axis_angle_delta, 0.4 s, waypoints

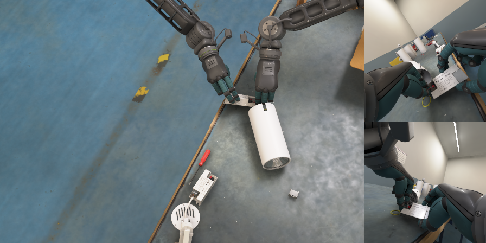R 470 202 34, 35 65 -67, 70 29 65, 34, tips 14 22 124, 23 71 125, 6 71 125, -10 43 56. L 459 280 26, 30 6 -95, -90 -30 -30, 0, tips 16 -43 125, 20 -50 126, 6 -44 67, -10 -40 60. Base. Camera 1242 498 1352, -42 -27 -87, -42 90 -8

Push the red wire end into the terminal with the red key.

right position: -0.1 0.3 0.0; rotation: -0.67 -0.10 0.73 0.2; gripper: 1.9; thumb: 0.2 3.0 -1.0; index: -0.1 -1.5 -0.4; middle: 0.0 -1.3 -0.5; ring: 0.0 -0.1 0.0
left position: 0.0 -0.4 0.0; rotation: -0.81 -0.12 -0.58 0.1; thumb: 0.0 -1.8 -0.7; index: 0.0 1.8 -0.8; middle: 0.0 0.0 -0.4; ring: 0.0 -0.1 -0.3
base: 0.0 0.0 0.0
